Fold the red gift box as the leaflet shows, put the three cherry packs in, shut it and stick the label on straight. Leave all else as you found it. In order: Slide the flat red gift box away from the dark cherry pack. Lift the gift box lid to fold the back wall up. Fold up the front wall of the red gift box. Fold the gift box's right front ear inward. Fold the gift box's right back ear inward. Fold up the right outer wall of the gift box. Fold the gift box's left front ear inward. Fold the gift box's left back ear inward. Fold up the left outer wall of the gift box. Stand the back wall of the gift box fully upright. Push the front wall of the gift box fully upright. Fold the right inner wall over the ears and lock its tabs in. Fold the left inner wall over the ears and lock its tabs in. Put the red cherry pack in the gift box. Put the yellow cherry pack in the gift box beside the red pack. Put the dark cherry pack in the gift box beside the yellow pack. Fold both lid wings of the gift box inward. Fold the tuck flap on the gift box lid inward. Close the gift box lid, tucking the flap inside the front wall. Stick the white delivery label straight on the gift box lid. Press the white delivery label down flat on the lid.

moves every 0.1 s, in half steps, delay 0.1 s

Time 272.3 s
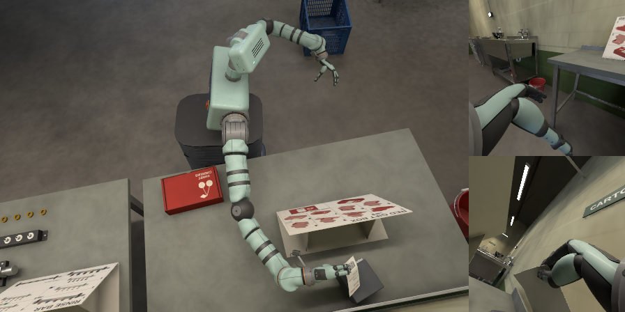C564 R571771269588544518546412488000t513534603i517542605m503543604e480776322 L594820504476571434406500534081t513510603i518411604m503410605e518786576

R431420492484506503500
R425426497487510503500
R422428502488516505500
R417434506489522506500
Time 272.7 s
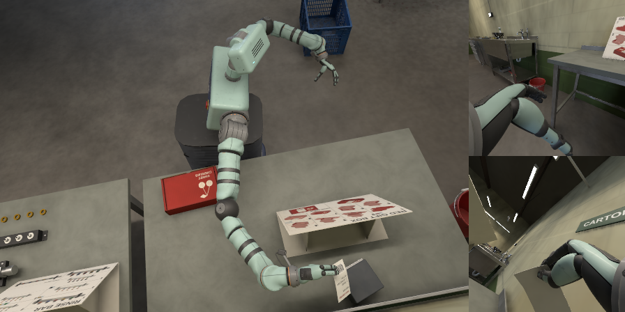C564 R555755267587548507549413494000t513534603i517542605m503543604e463768322 L594820504476571434406500534081t513510603i518411604m503410605e518786576

R415438510489526506500
R422444512491526505500
R435454512493522504500
R462472508497512503500
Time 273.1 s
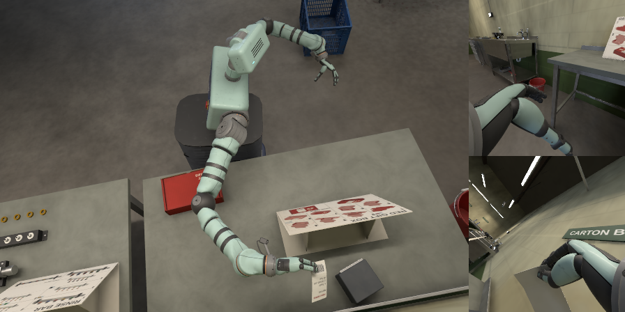C564 R536741268584553485552415490000t513534603i517542605m503543604e444762327 L594820504476571434406500534081t513510603i518411604m503410605e518786576

R487490503
Rt502512495i500489495m500496499
hold
hold
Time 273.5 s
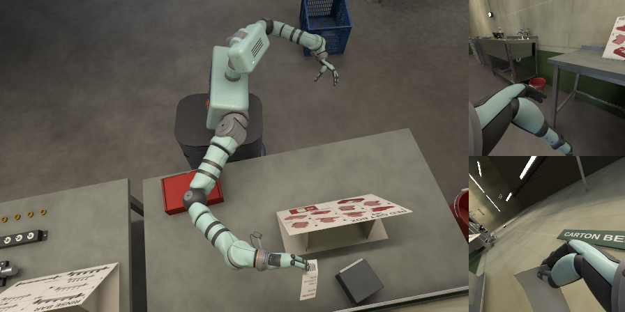C564 R535741268583553484552415489000t513534603i519541605m503544605e442761328 L594820504476571434406500534081t513510603i518411604m503410605e518786576

hold
R496490501 L497492503
R494476502499500498500e496478498 L497476500499500498500e498488494
R494460502e487454497 L497458500e493474488
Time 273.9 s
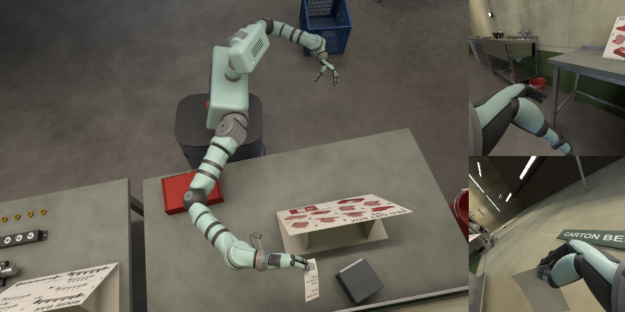C564 R535738269583553484552415490000t513534603i520541604m503544605e442760328 L594818504477571433406500533081t513510603i518411604m503410605e517785576

R491448502e486436496 L497446503e493462485
R493444501e489430496 L495442504e496460485
R498450501t502513495m501494497e491436495 L498450501e496462485
R503456503500500500500e492442496 L501458502e496464485
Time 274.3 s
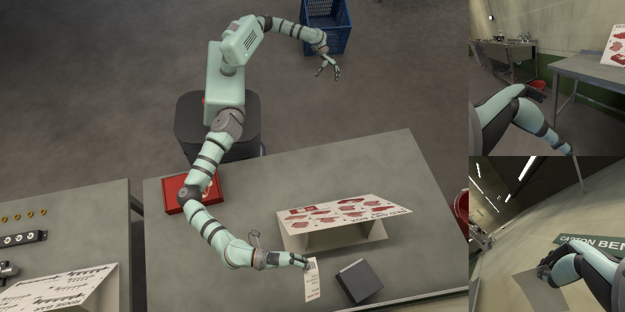C564 R534727268584552484551415490000t513534603i520541604m503544605e439745327 L593805504477571433406501534081t513510603i518411604m503410605e516776573

R503458503e492444496 L500464500e496466485
R501460502e493446495 L498466501e496468485
R501468502e495450497 L497472503e496472483
R503484503e496464498 L498488501e497484484
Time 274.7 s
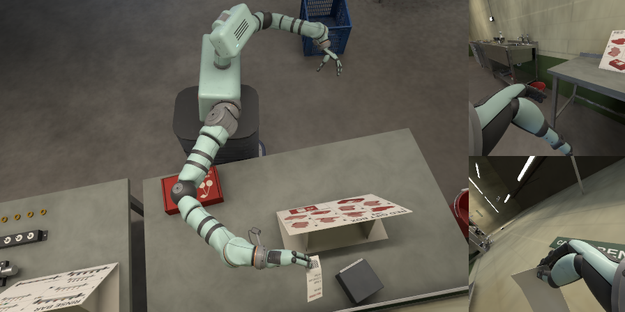C564 R535719268584552484551415490000t513534603i520541604m503543605e437733326 L594798504477571433406501534081t513510603i518411604m503410605e515769570

R500496503500500503500e499484498 L498498501501500502500e500496490
Re503496497
R500494503500500500500
hold
